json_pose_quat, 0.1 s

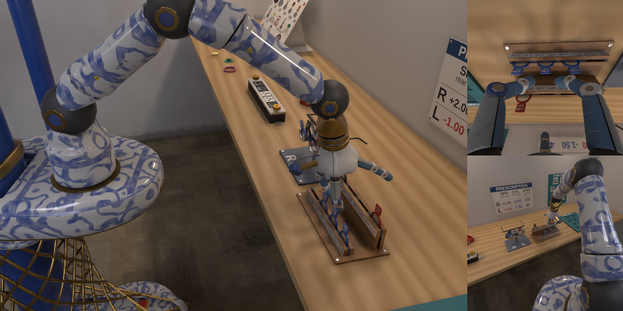R 654 -69 107, 22 4 -97, 30 95 10, 94, tips 0 -27 147, 23 13 147, -96 55 128. Camera 438 -776 680, -3 84 -55, 100 2 -2
{"arm": {"position": [0.654, -0.069, 0.107], "rotation": [0.108, 0.159, 0.981, 0.036], "gripper": 0.094, "thumb": [0.000, -0.027, 0.147], "index": [0.023, 0.013, 0.147], "middle": [-0.096, 0.055, 0.128]}}

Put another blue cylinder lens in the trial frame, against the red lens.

{"arm": {"position": [0.654, -0.069, 0.105], "gripper": 0.093, "middle": [-0.097, 0.056, 0.127]}}
